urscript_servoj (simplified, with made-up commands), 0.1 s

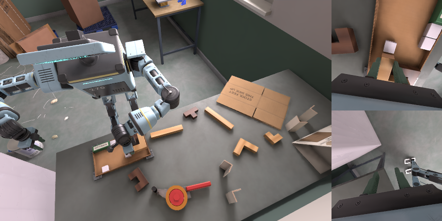R joints -17 94 40 125 89 -85 128, 373 -422 902, 0 -1 -100, -100 0 0, 44. L joints 112 27 -91 96 -96 87 -11, 511 102 866, 0 0 -100, -99 -16 0, 34. Torso joints 395. Base. Camera 880 288 1731, -56 6 -82, 21 98 -6
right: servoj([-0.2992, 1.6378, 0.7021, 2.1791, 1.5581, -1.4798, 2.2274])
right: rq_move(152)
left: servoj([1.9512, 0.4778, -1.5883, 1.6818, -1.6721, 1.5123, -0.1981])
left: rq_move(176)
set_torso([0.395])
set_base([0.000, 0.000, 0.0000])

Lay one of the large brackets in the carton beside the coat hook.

left: servoj([1.9442, 0.4783, -1.5927, 1.6835, -1.6794, 1.5078, -0.1965])
left: rq_move(254)
